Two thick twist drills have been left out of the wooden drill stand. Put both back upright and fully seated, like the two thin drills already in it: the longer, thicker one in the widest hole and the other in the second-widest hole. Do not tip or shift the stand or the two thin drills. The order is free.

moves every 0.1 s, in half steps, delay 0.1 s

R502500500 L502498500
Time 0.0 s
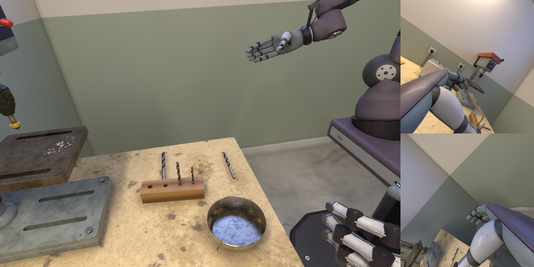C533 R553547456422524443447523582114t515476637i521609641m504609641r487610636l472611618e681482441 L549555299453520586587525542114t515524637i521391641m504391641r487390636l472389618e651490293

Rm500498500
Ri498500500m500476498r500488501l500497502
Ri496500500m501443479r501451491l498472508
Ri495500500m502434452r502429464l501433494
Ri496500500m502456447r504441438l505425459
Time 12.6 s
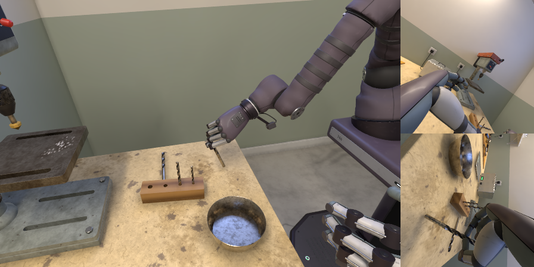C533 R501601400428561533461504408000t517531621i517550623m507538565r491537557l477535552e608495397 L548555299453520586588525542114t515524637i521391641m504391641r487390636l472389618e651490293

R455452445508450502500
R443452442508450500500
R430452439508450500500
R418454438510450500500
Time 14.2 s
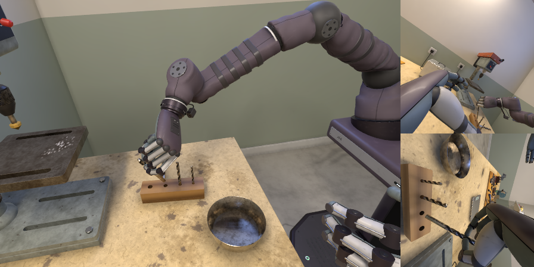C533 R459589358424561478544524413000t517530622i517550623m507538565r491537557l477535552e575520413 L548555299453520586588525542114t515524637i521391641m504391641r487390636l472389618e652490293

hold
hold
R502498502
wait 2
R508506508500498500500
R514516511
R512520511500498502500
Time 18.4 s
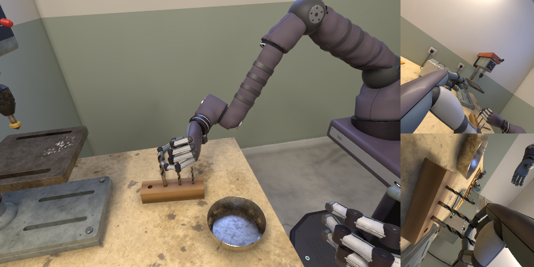C533 R467594367410517460541504409000t517530622i517550623m507538565r491537557l477535552e573518429 L548555299453520586588525542114t515524637i521391641m504391641r487390636l472389618e652490293

R503510503500500498500
R503510503500500498500
R502512502500500498500
R502512502500500498500
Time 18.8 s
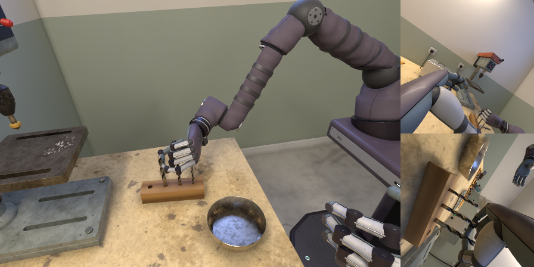C533 R467596367410518460541503409000t517530622i517550623m507538565r491537557l477535552e572519429 L548555299453520586588525542114t515524637i521391641m504391641r487390636l472389618e652490293

R502512502
hold
R502506502
hold
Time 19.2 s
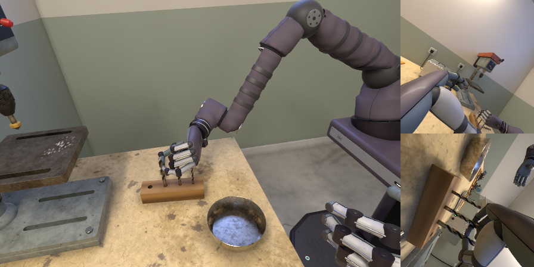C533 R467598367410519460541503409000t516530622i517550623m507538565r491537557l477535552e572520429 L548555299453520586588525542114t515524637i521391641m504391641r487390636l472389618e652490293

R502504502
R502498502
hold
hold
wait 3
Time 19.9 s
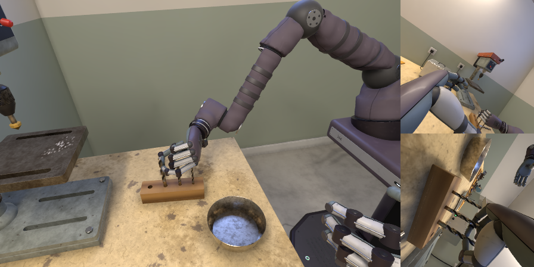C533 R467598367410519460541503409000t516530622i517550623m507538565r491537557l477535552e572520429 L548555299453520586588525542114t515524637i521391641m504391641r487390636l472389618e651490293

Rt501503499i501495497
Rt500501500i500499499
Rt500499500i500501500
Rt500496500i500504500
Rt499494500i499507500m500500501r500500501
Rt499489501i498513500m500498506r500498506l501498505
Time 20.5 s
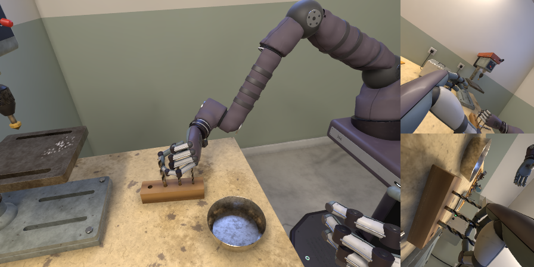C533 R467598367410519460541503409002t516528622i517552623m507538565r491537557l477535552e572520429 L548555299453520586588525542114t515524637i521391641m504391641r487390636l472389618e651490293

Rt500493500m500499507r500498506l501497507
Rm500499507r500498506l501497507
Rt501500499m500500507r500498506l500499505
Rm500499506r500498506l500499503
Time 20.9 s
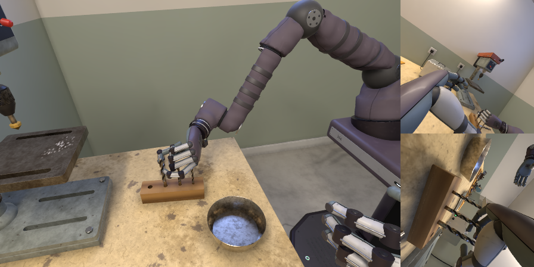C533 R467598367410519460541503409016t515519622i515564623m507536573r491534564l478532559e572520429 L548555299453520586588525542114t515524637i521391641m504391641r487390636l472389618e652490293

Rt500501500m500499505l500500502
hold
Rr500500501l500500501
hold
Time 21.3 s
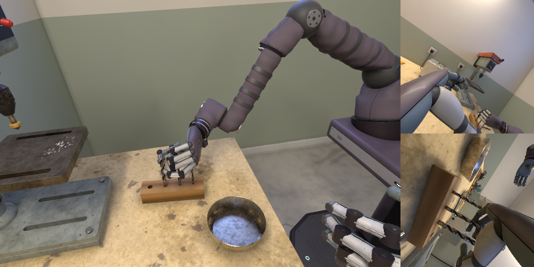C533 R467598367410519460541503409014t515520622i515564623m507535579r491532569l478532562e572520429 L548555299453520586588525542114t515524637i521391641m504391641r487390636l472389618e652490293

R503496503
R503490503
R505482503
R507472504
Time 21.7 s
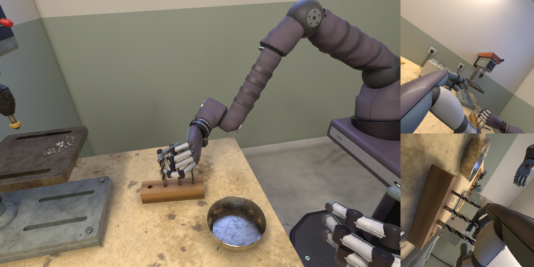C533 R467597367410519460541503409014t515520622i515564623m507535579r491532570l478532563e572520429 L548555299453520586588525542114t515524637i521391641m504391641r487390636l472389618e652490293

R513464505499504496500
R526458512492514488500
R537456519486524478500
R541458526483532474500
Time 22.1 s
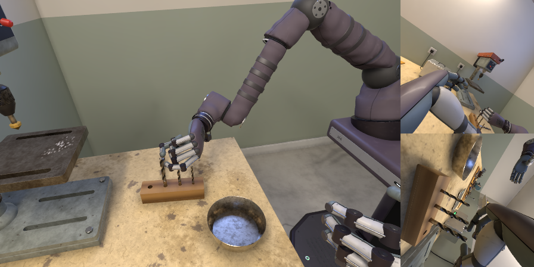C533 R471591369409523465535498406014t515520622i515564623m507535579r491532570l478532563e577512431 L548555299453520586588525541114t515524637i521391641m504391641r487390636l472389618e651490293

R536462531482534469500
R529466533482534469500
R522470540482536469500
R515472540482536469500
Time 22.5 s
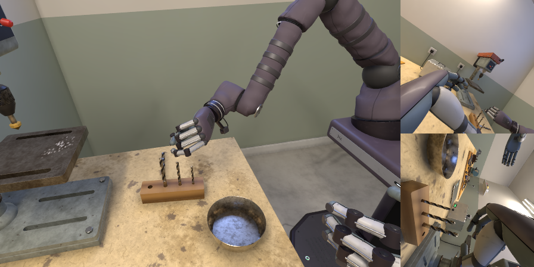C533 R475586374409535479517485403014t515520622i515564623m507535579r491532570l478532563e582505432 L548555299453520586588525541114t515524637i521391641m504391641r487390636l472389618e651490293

R509476543482536469500
R502480546482534469500
R495484548482534469500
R491490549482534469500
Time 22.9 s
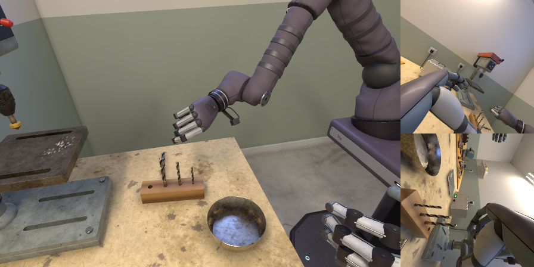C533 R476584382413549493494475403014t515520622i515564623m507535579r491532570l478532563e588499434 L548555299453520586588525541114t515524637i521391641m504391641r487390636l472389618e651490293

R487494550482536469500
R484498552482536469500
R480502553482536469500
R477506554482536469500
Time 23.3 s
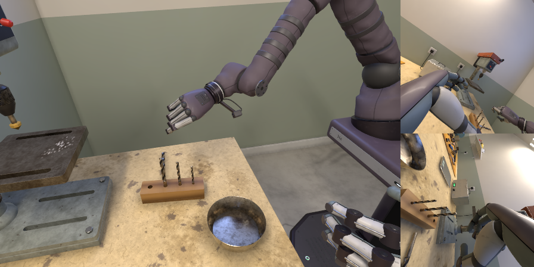C533 R474584391423564504469468410014t515520622i515564623m507535579r491532570l478532563e591496434 L548555299453520586588525542114t515524637i521391641m504391641r487390636l472389618e651490293

R476510554482534469500
R474514552482534469500
R474518553482534469500
R472522551482536469500
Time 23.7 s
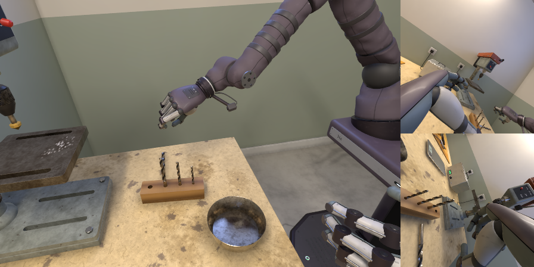C533 R470587400438578510446467422014t515520622i515564623m507535579r491532570l478532563e590497433 L548555299453520586588525542114t515524637i521391641m504391641r487390636l472389618e651490293

R473526549482536471500
R471528547484534472500
R471530547484534472500
R471532545482534469500
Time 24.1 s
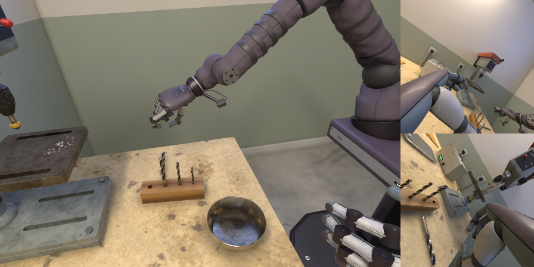C533 R466592408455588513427472438014t515520622i515564623m507535579r491532570l478532563e587501429 L548555299453520586587525542114t515524637i521391641m504391641r487390636l472389618e651490293

R474534541482536469500
R475534537482536469500
R478534534482536469500
R481532529482534471500
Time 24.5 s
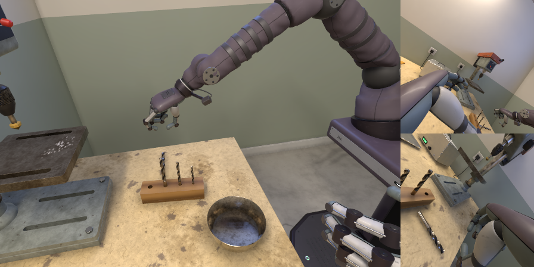C533 R462599415477597510410483460014t515520622i515564623m507535579r491532570l478532563e580510424 L548555299453520586587525542114t515524637i521391641m504391641r487390636l472389618e652490293

R484532525484534472500
R487528520485530474500
R491522514487526477500
R494516509490522481500
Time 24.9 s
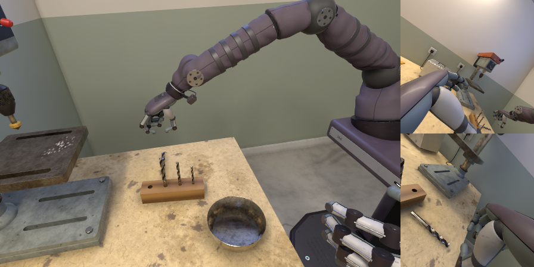C533 R460604418493600504403494477014t515520622i515564623m507535579r491532570l478532563e575516421 L548555299453520586587525542114t515524637i521391641m504391641r487390636l472389618e652490293

R497510505492516488500
R500504502495510493500
hold
hold
